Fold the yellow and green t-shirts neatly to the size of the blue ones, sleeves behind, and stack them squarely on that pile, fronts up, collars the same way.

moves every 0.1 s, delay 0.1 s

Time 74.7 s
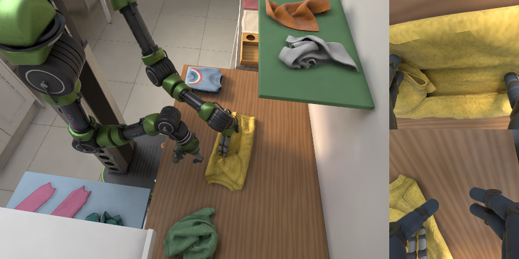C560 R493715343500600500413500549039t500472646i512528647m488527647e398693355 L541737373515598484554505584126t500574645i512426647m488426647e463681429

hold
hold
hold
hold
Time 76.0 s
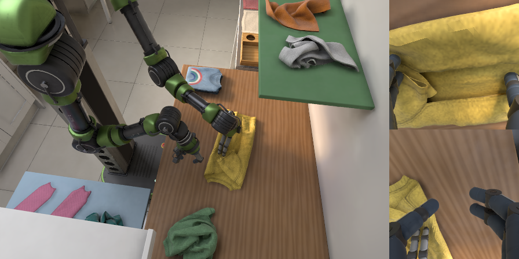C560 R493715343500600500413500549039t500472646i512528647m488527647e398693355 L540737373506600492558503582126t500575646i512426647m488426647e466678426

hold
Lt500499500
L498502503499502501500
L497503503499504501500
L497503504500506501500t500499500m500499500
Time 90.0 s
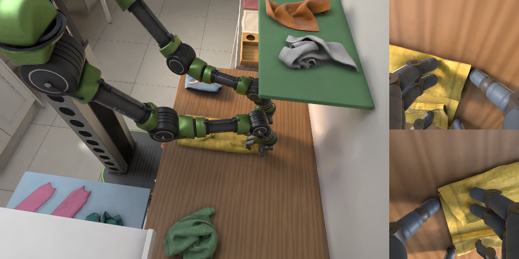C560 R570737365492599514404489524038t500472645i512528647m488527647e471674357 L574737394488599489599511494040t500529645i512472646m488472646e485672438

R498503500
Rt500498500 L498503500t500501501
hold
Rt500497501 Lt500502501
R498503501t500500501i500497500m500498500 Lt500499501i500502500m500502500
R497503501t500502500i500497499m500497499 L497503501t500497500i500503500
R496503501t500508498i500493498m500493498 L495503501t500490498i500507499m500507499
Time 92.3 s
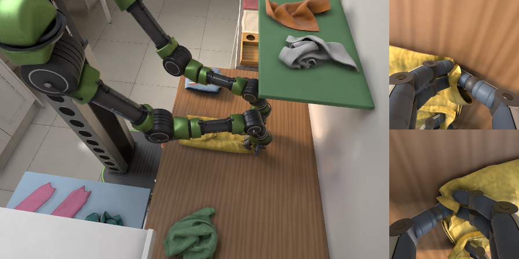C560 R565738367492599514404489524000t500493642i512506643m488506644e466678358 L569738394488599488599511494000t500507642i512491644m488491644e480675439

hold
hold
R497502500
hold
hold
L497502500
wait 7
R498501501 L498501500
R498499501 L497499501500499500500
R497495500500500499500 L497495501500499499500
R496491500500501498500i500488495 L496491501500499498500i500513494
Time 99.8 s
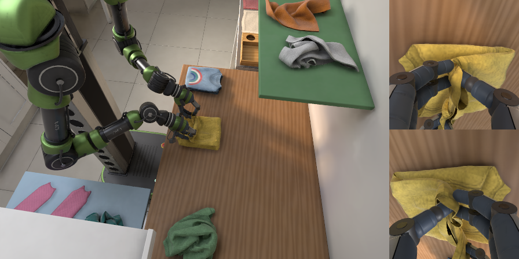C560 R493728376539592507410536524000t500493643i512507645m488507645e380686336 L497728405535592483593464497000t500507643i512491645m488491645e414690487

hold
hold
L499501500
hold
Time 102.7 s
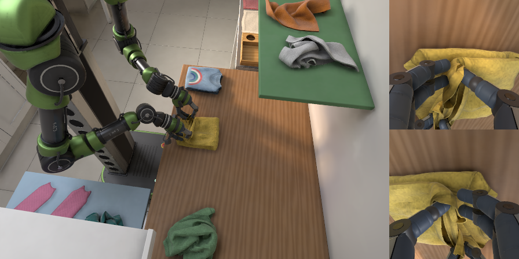C560 R487732376533594507408531524011t500485645i512513646m488513646e378684333 L494731405530594483595469497012t500515645i512486646m488486646e414690488

R500498501501500510500t500494500i500507500m500507500 L499498500501500510500t500506500i500494500m500494500
R500498501501500509500i500504500m500504500 L499498499501500509500
R500498501501500507500t500496500i500504500m500504500 L499498499501500507500m500497500
R500498500501500505500 L499498499501500505500t500502500i500498500
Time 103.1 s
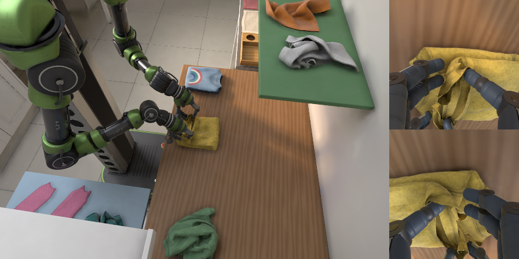C560 R487731377524597508405521524025t500479645i512520646m488520646e381686337 L493731405520597484598479496026t500522645i512479646m488479646e415691484

hold
hold
hold
hold
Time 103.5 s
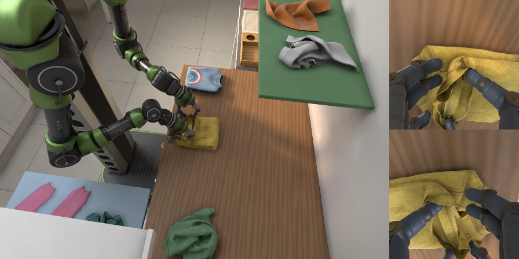C560 R487731377519598509405517525029t500477645i512522646m488522646e382687339 L493731405516598485598483496029t500524645i512478646m488478646e416691482

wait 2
R499499501
R499499501500500501500 L500499501
R499498501 L500498501500500501500
R500496500 L500497500
R500495500500500501500 L500495500
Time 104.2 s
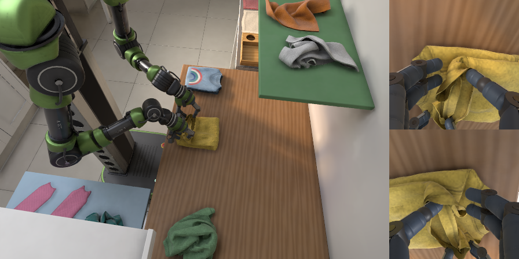C560 R487730377519598509404516525029t500477645i512522646m488522646e382687339 L493730405516598485599484496029t500524645i512477646m488478646e416691482

R500494500 L499494499500500502500
R501493500501500502500 L500493499
R501492500501500502500 L500492499501500502500
R502491500501500503500 L501491500501500503500
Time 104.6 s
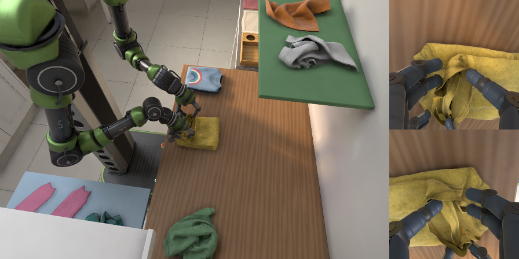C560 R487728377517598510404515525029t500477645i512522646m488522646e383688339 L493728404514598485599485496029t500524645i512477646m488478646e416691481

R502491500500500504500 L502491499501500504500
R504490501501500504500 L503491499500500505500
R505491501501500505500 L504491499501501505500
R506493501501500506500 L504493498501501506500
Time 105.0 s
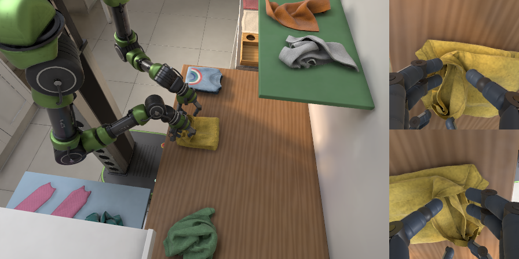C560 R488726377513599511404510525029t500477645i512522646m488522646e385689342 L494726404510599486599490496029t500524645i512477646m488478646e418692478

R507495501501500507500 L505494497501500507500
R510497500501500508500 L508497497501500508500
R514498500501500509500 L511498497501500509500
R517499499501500511500 L514499497502500511500
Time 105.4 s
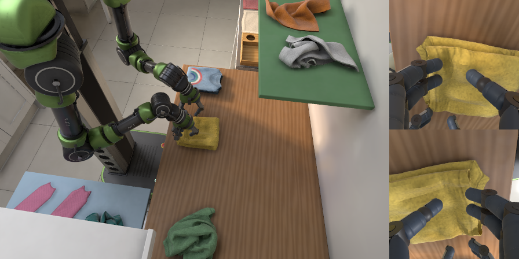C560 R490724377506599512403503525029t500477645i512522646m488522646e391691345 L495724403502599487600497496029t500524645i512477646m488478646e421693473

R518499499502500512500 L515499497502500512500
R517499500502500512500 L513499497502500512500
R513499500502500512500t500498500i500502500m500502500 L510500498502500512500t500502500i500498500m500498500
R508502501502500513500 L506502498502500512500
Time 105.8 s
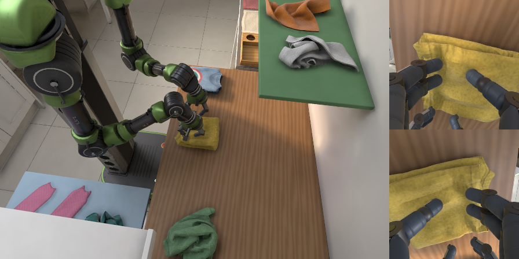C560 R496724377493599514404490525029t500477645i512522646m488522646e402693351 L500724402489599489599511496029t500524645i512477646m488478646e427694466

R504504501502500513500t500497500i500503500m500503500 L503505499502500513500t500503500i500497500m500496500
R502509502502500513500 L501509499502500513500
R501512501502500513500t500497500i500503500m500503500 L501512499502500513500t500503500i500497500m500497500
R501513501501500512500 L500513499501500512500
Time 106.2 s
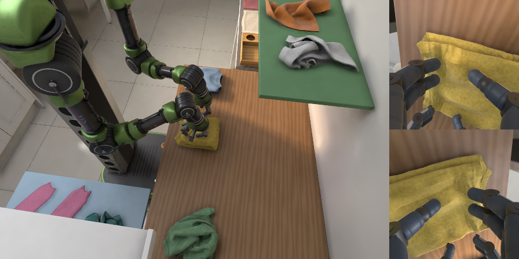C560 R497726377479596516406475524035t500474645i512525647m488525647e412694354 L501726402475596492597525496035t500527645i512474646m488474646e433694460

R500511501501500510500t500498500i500502500m500502500 L500511500501500510500m500498500
R498508501501500507500 L498508500501500507500i500499500
R496505501 L496505500
R492503501 L493503501
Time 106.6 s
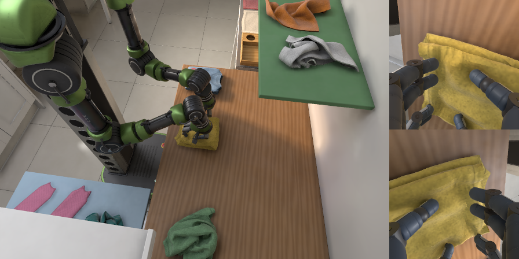C560 R497730377468593517410465524039t500471645i512527647m488527647e417694355 L501730402465593493594535496039t500529645i512473646m488472646e437694457

R489501502 L490501502
R486501502 L486501503
R484500502 L484500503
R482500502 L482500503
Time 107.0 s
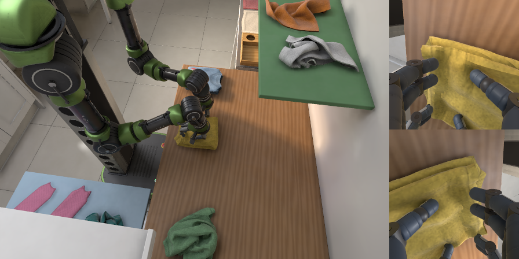C560 R494730378468593518410464524039t500471645i512528647m488528647e415694354 L498730402464593493593536497040t500529645i512472646m488472646e436694458

R480500502 L480500503
R480500502 L480501504
R480501502 L480500504
R481500502 L481500504
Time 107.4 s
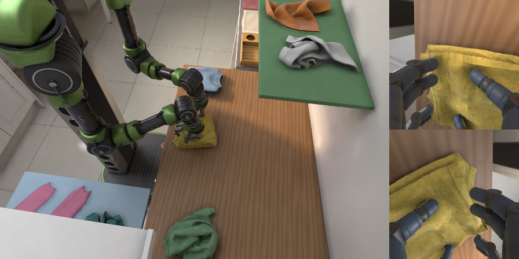C560 R488731379468593517410464524039t500471645i512528647m488528647e409694353 L492731403464593493593536497040t500529645i512472646m488472646e432694461

R482501502 L482500503
R483500502 L483501504
R483501502 L484501503
R484501502 L483501503
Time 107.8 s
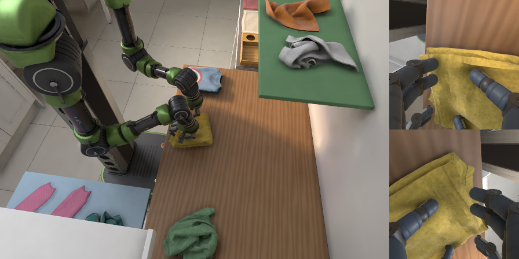C560 R482731379468593517410464524039t500471645i512528647m488528647e404694351 L486731404464593493593536497040t500529645i512472646m488472646e428694465

R484501502 L483501503
R483501502 L484501503
R484500502 L484501503
R484500502 L485500503
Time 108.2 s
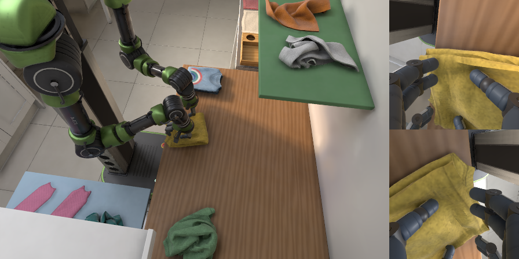C560 R477731380468593517410464524039t500471645i512528647m488528647e400693350 L481731405464593493593536497040t500529645i512472646m488472646e425694468

R486500501 L486500503
R487500501 L487500503
R488499501500500499500 L489499503500500499500
R489496501499499497500 L490496503499500497500
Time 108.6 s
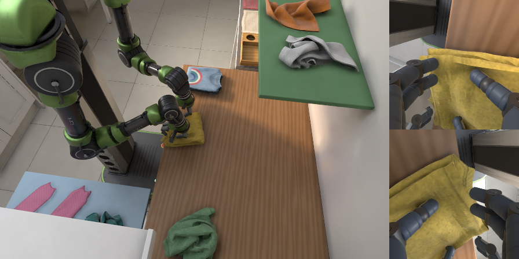C560 R473731380468593517410464524039t500471645i512528647m488528647e396692348 L477731406464593493593536497040t500529645i512472646m488472646e422693471

R490494500499500495500 L490493503499500495500
R491491500499500493500 L491490503499500493500
R493489500499500492500 L492489502499500492500
R495488500499500492500 L495488502499500493500
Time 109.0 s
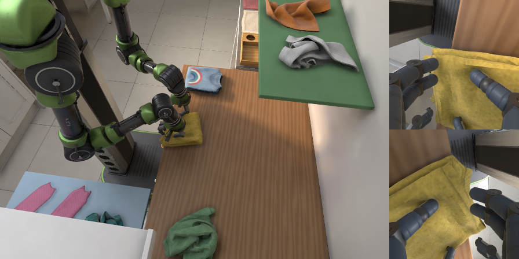C560 R470730380473595516408470524039t500471645i512528647m488528647e391691346 L474729407470595492595530496040t500529645i512472646m488472646e420693474

R498487499499500493500 L499487501499500493500
R501486499499500494500 L502486501499500494500
R505485498499500494500 L505485500499500494500
R508485498499500495500 L508485500499500494500
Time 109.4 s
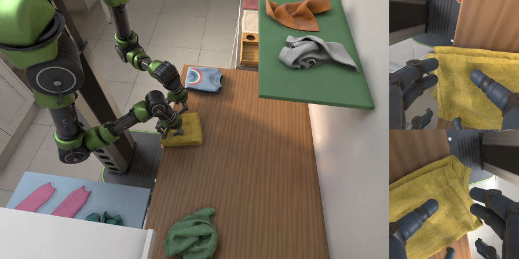C560 R470725380481597515406477524039t500471645i512528647m488528647e388690343 L474725407477597491597523496040t500529645i512472646m488472646e418692477

R510485498499500495500 L510485500499500495500
R511485497499500495500 L512486499499500495500
R512486497500500496500 L512486499
R512486497500500496500 L512487499500500496500
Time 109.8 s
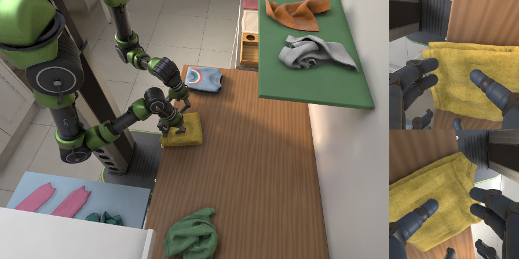C560 R474721379486598514405483525039t500471645i512528647m488528647e389690344 L478721407483598490598517496040t500529645i512472646m488472646e419692476

R511487497 L512488500500500497500
R510489498499500497500 L511489500500500497500
R510490498 L510490500
R509492499 L508491500500500498500
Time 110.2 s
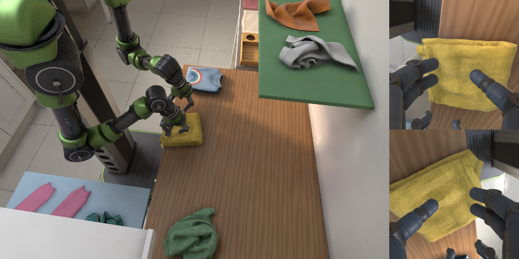C560 R477717378489598514404486525039t500471645i512528647m488528647e391691345 L482717407486598490599514496040t500529645i512472646m488472646e420693474

R507493499500500498500 L507493500
R504495499 L505495499
L503496499
R501498500
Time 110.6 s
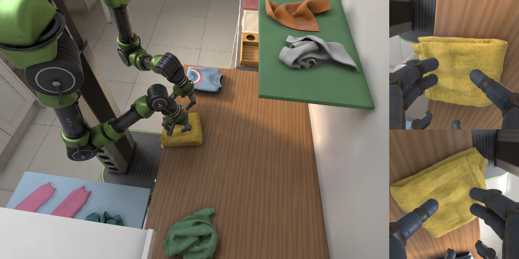C560 R480715378491599514404488525039t500471645i512528647m488528647e393692346 L484715407487599490599513496040t500529645i512472646m488472646e422693472

hold
hold
hold
R501500500 L501500500
R504500500500499501500 L503501500499499500500
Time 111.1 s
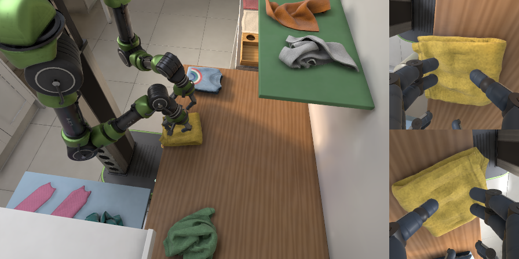C560 R480715378491599514404488525039t500471645i512528647m488528647e394692347 L484715407487599490599513496040t500529645i512472646m488472646e422693471

R508500500500498501500 L506501500499498501500
R512500500500497502500t500501500i500499500m500499500 L509502500499496501500t500499500
R517501499501497503500 L513503499499495502500m500501500
R522502499501496503500 L516504499499494503500
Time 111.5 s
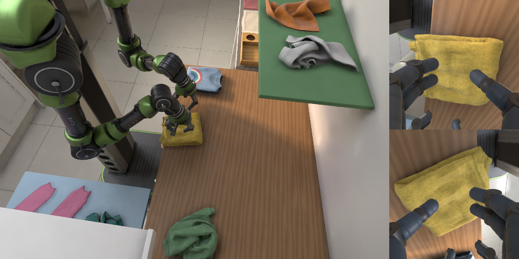C560 R483715377489598514404486523039t500472645i512527647m488527647e396692348 L487715406486598489599513498039t500529645i512472646m488472646e423694471

R524504499501496504500 L518505498499493503500t500496499i500503499m500503499
R524505499501496504500t500501500m500499500 L518507498499493503500t500499500i500501500m500501500
R523506499501496503500 L518508498499493503500t500496499i500503500m500502500
R522506499501496503500i500499500 L517508499500494503500t500500501i500499500m500499500
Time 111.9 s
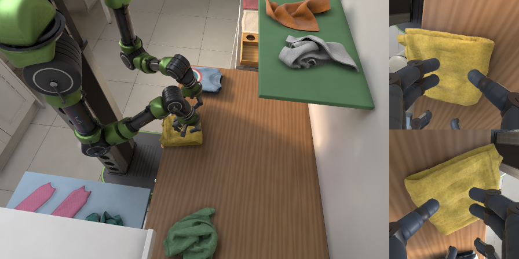C560 R491716377484598515403482518037t500472645i512527647m488527647e405694352 L492717406484598486598517505036t500526645i512474646m488474646e426694467

R520507499501496503500 L515509499500494503500t500501500i500500501m500500501
R519508499500497502500 L513509499500495502500t500501500
R517510500500497502500 L512510500499496502500t500501500i500501500m500501500
R515510500t500501500m500499500 L511510500499497501500
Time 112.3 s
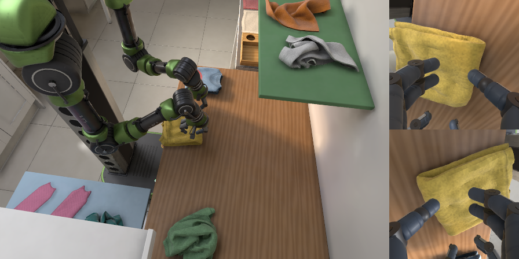C560 R497719377481597515403479514036t500473645i512526647m488526647e412694354 L497720405481597485597520512036t500526645i512474647m488474647e429694464

R513511500500498501500 L509511500
R511511500 L507512500
R510512500 L506513500500499500500
R508513500 L505513500
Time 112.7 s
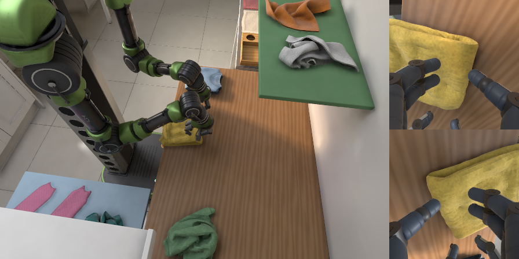C560 R502722377479597514403477512035t500474645i512526647m488525647e417694355 L501724405481597484597521513035t500527645i512475646m488475646e430694463

R506515500i500499500 L504515500t500496499i500503499m500503499
R506517501501500500500 L504516500t500500501i500499500m500499500
R504519501 L503517501t500497500i500502500m500502500
R504519501 L503517501t500501501i500499501m500499501
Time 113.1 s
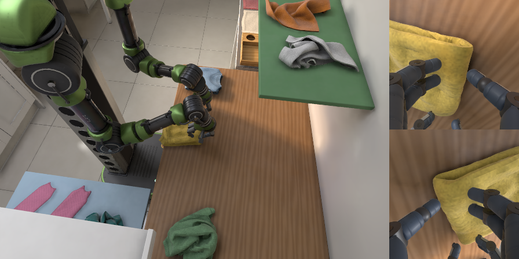C560 R504727377479597515403477512035t500474645i512525647m488525647e418694355 L502729405481597484597522514033t500525645i512476646m488475646e430694463

R502518500 L502516501t500501500
R501516500t500501500 L501513500
R500512500m500499500 L500510500
R500508500
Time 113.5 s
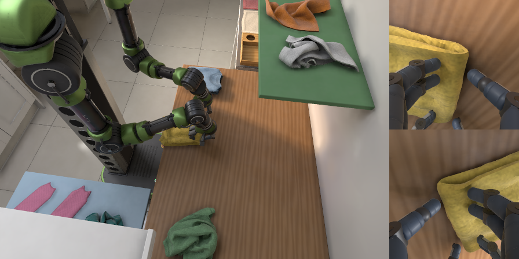C560 R505733377479597515403477512034t500474645i512525646m488525647e417694355 L503734405481597484597522514034t500526646i512475647m488475647e430694463

L499503501
R500502500
L499501501
hold
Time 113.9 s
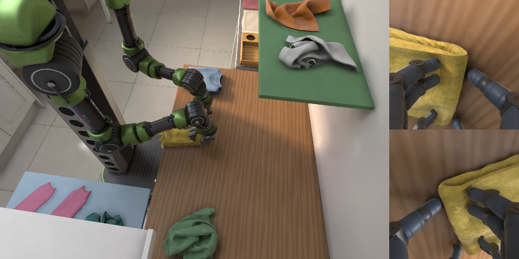C560 R505735377479597515403477512033t500475645i512525647m488524646e417694355 L503735405481597484597521514034t500526646i512475647m488475647e430694463

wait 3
R499501501500499502500 L499501500500500502500
R499502501500499505500 L499503499499501505500
R499504500501499508500 L500504499499501508500
R500504500501499510500 L500505500499502510500
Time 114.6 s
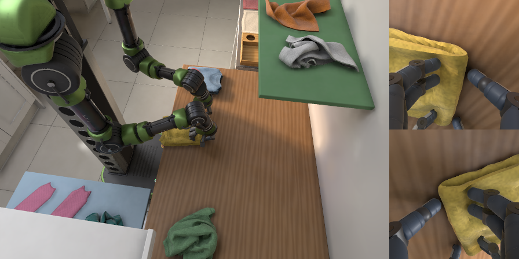C560 R505735377477596515404475511033t500475645i512525647m488524646e418694355 L503736405479596484596523514034t500526646i512475647m488475647e430694463

R501502500501499508500 L501503500499501509500i500501499
R500502500501499506500
Rt500499501 L498502500
Rt500498501
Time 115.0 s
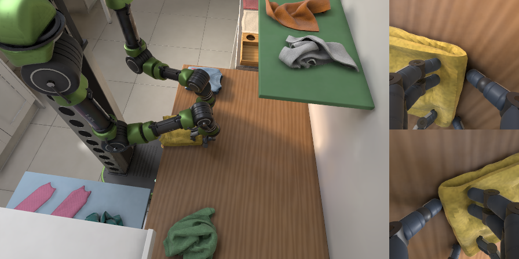C560 R506736377468594516406467510032t500476645i512525647m488524646e423693356 L504736405470594483594532512032t500524645i512475646m488475647e434694460

L498501500t500502501
R497502500t500497501 Lt500502501i500500501
Rt500500501i500499500m500499500 L498502500500501502500t500499500m500502499
R496501500500499503500t500506499i500495499m500495499 L497502500499501504500t500493498i500505499m500507498
R495502500501499505500t500512496i500490497m500490497 L496502500499501505500t500486496i500511497m500512497
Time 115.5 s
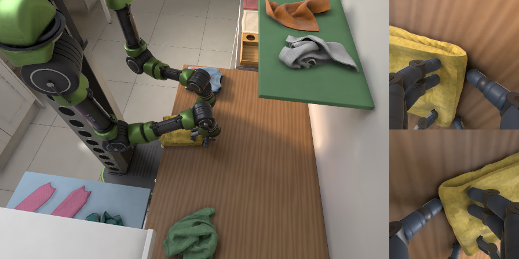C560 R506736377467593516407466510032t500476645i512525647m488524646e424693356 L504736405469594483594533512033t500525645i512475647m488475647e434694460

R496501501501499506500t500520492i500483495m500484495 L496500500499501506500t500480493i500517495m500517495
R497499501501499506500t500520491i500482494m500483494 L497499500499501506500t500484494m500514496
R497499501501499507500t500513495i500488497m500488497 L496499499499500506500t500488495i500512496m500512496
R496500501501499506500t500504500i500495499m500494499 L496500499499500506500t500490496i500511497m500511497
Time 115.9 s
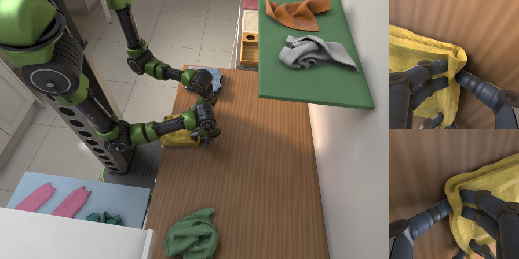C560 R504736377462591516409460508005t500492640i512513643m488513643e425693356 L503736405463591483592539511005t500509640i512487644m488488643e436694459

R496501501501500506500t500500502i500498500m500497500 L496500499499501506500t500489496
R496500500501500506500t500501501i500497500 L496500500499501506500t500488495i500512496m500511496
R496500500501500506500t500502500m500496499 L496500500499501506500t500487494i500512495m500512495
R496500500501499506500t500504499i500496499 L496500500499501506500t500486494i500513495m500513495
